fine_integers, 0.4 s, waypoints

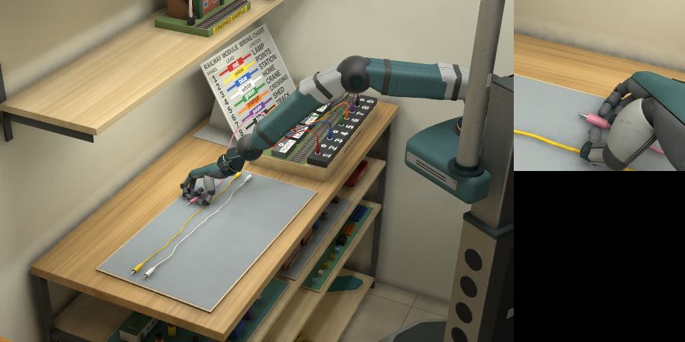R 497 637 825, -17 47 -87, 94 33 0, 11, tips 18 28 106, 18 65 108, 6 43 75. Base. Camera -1200 1541 2102, 71 -47 -52, -55 -84 0
49747,63650,82499,-15499,-21930,-4164,1088,1777,2841,10619,1781,6511,10773,615,4346,7456,0,0,0

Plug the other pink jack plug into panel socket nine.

49754,63597,82457,-15465,-21927,-4153,1018,1722,2875,10622,1782,6485,10766,613,4358,7531,-3,0,6
